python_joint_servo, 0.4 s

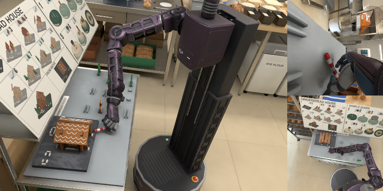R joints 71 23 -114 87 14 -16 14, 522 46 22, 62 6 -79, -10 100 0, 14, tips 14 20 90, 14 58 91, 5 36 62, -8 34 55, -18 33 49. Torso joints 743. Base. Camera 789 755 855, -41 -66 -63, -89 45 11
arm.servo_j([1.233, 0.405, -1.993, 1.525, 0.244, -0.284, 0.247])
arm.gripper.move(0.014)
arm.move_thumb(0.014, 0.020, 0.090)
arm.move_index(0.014, 0.058, 0.091)
arm.move_middle(0.005, 0.036, 0.062)
arm.move_ring(-0.008, 0.034, 0.055)
arm.move_little(-0.018, 0.033, 0.049)
torso.move(0.743)
base.move(0.000, 0.000, 0.000)

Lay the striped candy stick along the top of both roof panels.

arm.servo_j([1.227, 0.398, -1.992, 1.504, 0.242, -0.272, 0.246])
arm.gripper.move(0.007)
arm.move_thumb(0.015, 0.025, 0.091)
arm.move_index(0.015, 0.052, 0.092)
arm.move_ring(-0.008, 0.034, 0.056)
